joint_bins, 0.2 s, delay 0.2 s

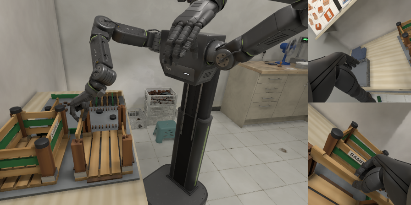R joints 105 18 -126 93 64 -69 119, 587 -97 195, 3 3 -100, 84 -54 1, 4, tips 12 31 105, 20 47 105, 5 48 105, -8 36 47, -18 35 43. L joints -13 127 34 108 107 -63 39, 491 289 499, 0 0 -100, -100 0 0, 81, tips 13 10 103, 18 -89 104, 3 -90 105, -11 -90 102, -24 -88 86. Torso joints 837. Base. Camera 813 531 570, -64 -64 -42, -72 69 7

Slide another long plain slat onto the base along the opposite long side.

116 122 120 119 119 137 137 0 128 128 128 128 128 128 127 127 128 128 128 128 128 128 128 128 128 128 128 128 128 128 255 128 128 128 128 128 128 128 128 128 128 128 128 128 128 128 128 128 128 128
